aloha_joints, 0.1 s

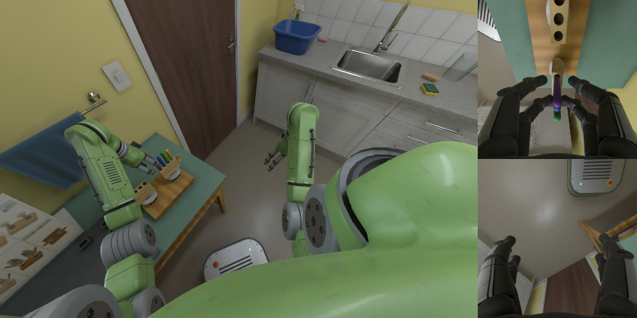R joints 26 -40 92 67 105 165 -11, 381 -342 218, 0 0 -100, 0 100 0, 126, tips 18 -74 147, 18 74 147, -18 74 147, -18 -74 147. L joints 7 -4 67 59 133 149 -27, 552 197 238, 17 -21 -96, 82 57 2, 32, tips 19 24 147, 18 -24 147, -18 -13 147, -18 13 147. Torso joints 736. Base. Camera 99 -25 810, 51 -20 -84, -36 -93 0
[0.121, -0.076, 1.174, 1.033, 2.329, 2.600, -0.465, 0.25, 0.019, 0.024, 0.147, 0.018, -0.024, 0.147, -0.018, -0.013, 0.147, -0.018, 0.013, 0.147, 0.450, -0.696, 1.598, 1.162, 1.829, 2.880, -0.193, 1.00, 0.018, -0.074, 0.147, 0.018, 0.074, 0.147, -0.018, 0.074, 0.147, -0.018, -0.074, 0.147, 0.736, 0.000, 0.000, 0.000]

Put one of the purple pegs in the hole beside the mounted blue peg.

[0.121, -0.079, 1.144, 1.060, 2.352, 2.569, -0.444, 0.25, 0.019, 0.024, 0.147, 0.018, -0.024, 0.147, -0.018, -0.002, 0.143, -0.018, 0.001, 0.143, 0.451, -0.696, 1.598, 1.162, 1.829, 2.880, -0.193, 1.00, 0.018, -0.074, 0.147, 0.018, 0.074, 0.147, -0.018, 0.074, 0.147, -0.018, -0.074, 0.147, 0.736, 0.000, 0.000, 0.000]
